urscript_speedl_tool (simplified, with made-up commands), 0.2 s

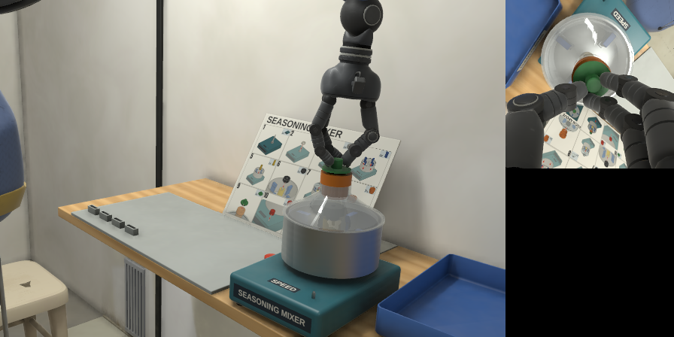R 179 237 1047, -7 100 -3, -100 -7 6, 3, tips 0 -14 175, 15 22 178, -15 2 175. Base. Camera 523, 1 25 97, 100 -5 0

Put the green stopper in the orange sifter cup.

speedl(in_tool([0.004, -0.003, 0.020, 0.00, 0.00, 0.00]), a=5)
rq_move(255)
set_thumb([0.000, 0.000, 0.000])
set_index([0.000, 0.000, 0.000])
set_middle([0.000, 0.000, 0.000])
set_base([0.000, 0.000, 0.00])
